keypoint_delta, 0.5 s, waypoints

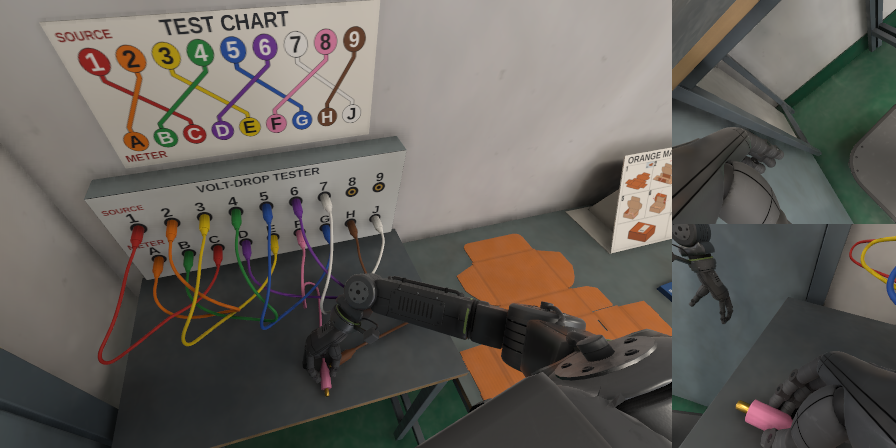R -24 698 226, 7 88 -47, -99 0 -14, 17, tips 12 23 105, 21 53 106, 6 53 106, -8 34 55, -18 33 50. L -232 781 -111, 9 94 -33, 37 -34 -86, 81, tips 13 10 103, 18 -89 104, 3 -90 105, -11 -90 102, -24 -88 86. Base. Head -26 47. Camera 1574, 0 73 68, 100 0 0

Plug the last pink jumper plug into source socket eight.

R500482500485499497518499501t501511497i499494498m500496497r500500497l501500497 L500500500500500501500500501t500500500 B500500500
